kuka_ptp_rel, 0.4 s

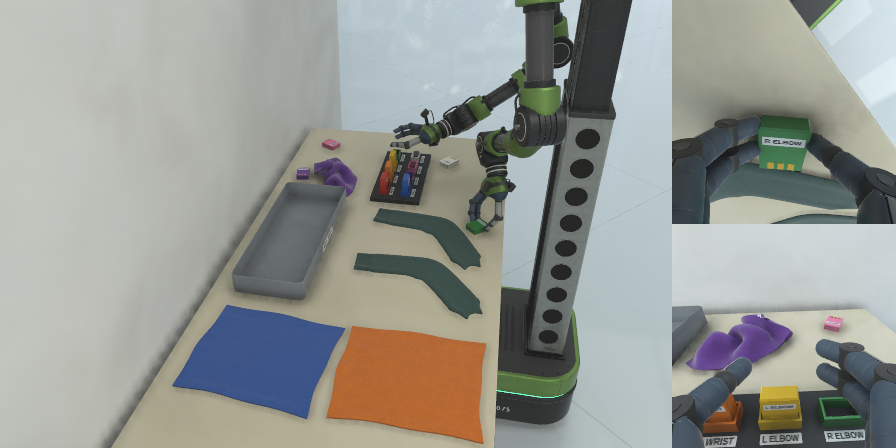R joints -15 -23 79 -55 30 141, 443 -117 127, 96 -3 -26, -1 -100 7, 55, tips 0 -37 146, 12 36 146, -12 36 146. L joints -69 -28 91 0 -106 27, 138 182 20, 23 21 -95, -66 75 0, 37, tips 0 27 145, 12 -27 146, -12 -27 146. Torso joints 829. Base. Camera 151 1810 1080, 22 -80 -55, -97 -23 -4

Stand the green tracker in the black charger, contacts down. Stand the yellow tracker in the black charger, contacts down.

R: PTP_REL {A1 -1.99, A2 -0.15, A3 1.89, A4 -1.28, A5 -8.61, A6 -11.16}
R: GRIP(55.5)
L: PTP_REL {A1 -0.09, A2 -0.01, A3 0.01, A4 0.06, A5 0.01, A6 0.09}
L: GRIP(21.5)
